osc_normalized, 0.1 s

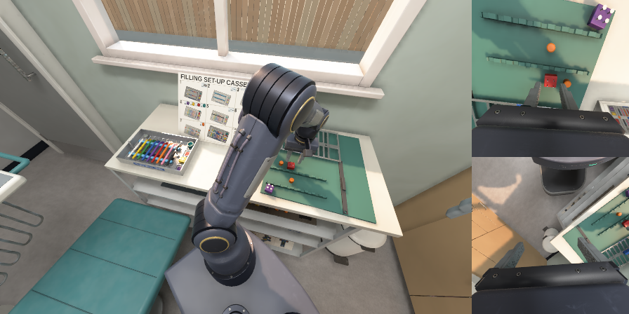R 413 -168 309, 0 0 -100, 0 100 0, 110. L 474 244 62, -1 0 -100, -62 78 1, 38. Base. Head 52 52. Camera 19 59 621, 38 49 -78, 78 -62 0

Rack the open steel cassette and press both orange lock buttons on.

[0.000, 0.000, 0.000, 0.000, 0.000, 0.000, -1.00, 0.004, 0.005, 0.000, 0.000, 0.000, 0.000, 0.32, 0.000, 0.000, 0.000, 0.000, 0.000]
